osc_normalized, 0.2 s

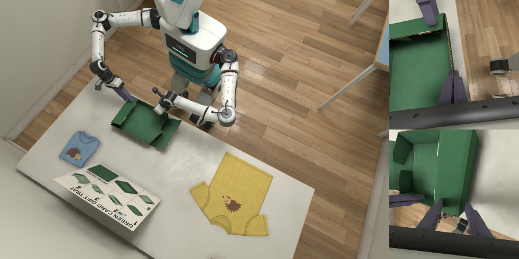R 469 -155 76, -7 45 -89, 14 -88 -46, 57. L 411 -2 37, 12 -48 -87, -98 -17 -4, 2. Base. Camera 748 524 1196, -30 -20 -93, -60 80 3

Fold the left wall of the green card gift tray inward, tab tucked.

[-0.005, 0.012, -0.030, -0.027, -0.004, 0.012, 0.10, 0.000, 0.000, 0.000, 0.000, 0.000, 0.000, 1.00, 0.000, 0.000, 0.000]
